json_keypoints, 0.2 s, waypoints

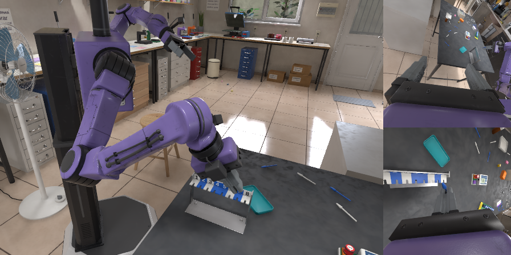R 289 -637 154, 57 -9 -82, 70 -46 54, 3. L 381 -11 333, 42 -76 -50, -76 -59 27, 94. Camera 24 -1002 513, 34 83 -44, 94 -35 5
{"right": {"points": [220.6, -626.5, 251.8, 281.0, -631.8, 147.6, 297.1, -642.3, 159.9]}, "left": {"points": [331.2, 80.4, 392.6, 337.9, -44.7, 348.3, 424.5, 22.8, 317.5]}}

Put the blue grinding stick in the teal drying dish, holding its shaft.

{"right": {"points": [250.7, -601.9, 263.1, 307.6, -622.2, 158.9, 322.5, -629.2, 170.3]}, "left": {"points": [331.3, 80.2, 392.6, 337.9, -44.9, 348.3, 424.5, 22.6, 317.5]}}
